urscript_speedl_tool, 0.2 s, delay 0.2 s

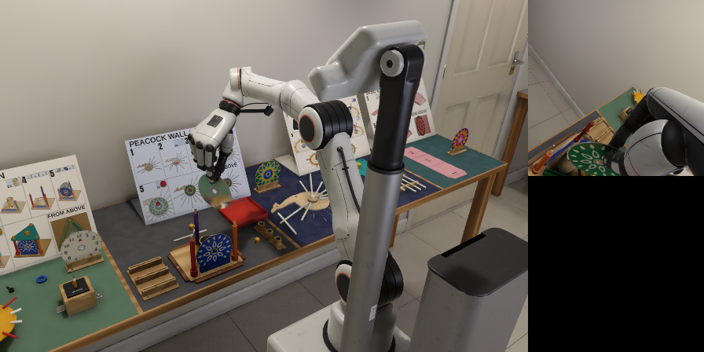R -132 648 1168, -7 100 -5, -59 -8 -81, 0, tips 22 57 176, 24 75 178, 9 64 89, -15 61 79, -31 60 72. Base. Camera 923, 1 48 88, 100 -2 0

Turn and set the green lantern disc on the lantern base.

speedl(in_tool([0.005, -0.020, 0.218, 0.00, 0.03, -0.02]), a=5)
rq_move(255)
set_thumb([0.000, 0.000, 0.000])
set_index([0.000, 0.000, 0.000])
set_middle([0.000, 0.000, 0.000])
set_ring([0.000, 0.000, 0.000])
set_little([0.000, 0.000, 0.000])
set_base([0.000, 0.000, 0.00])
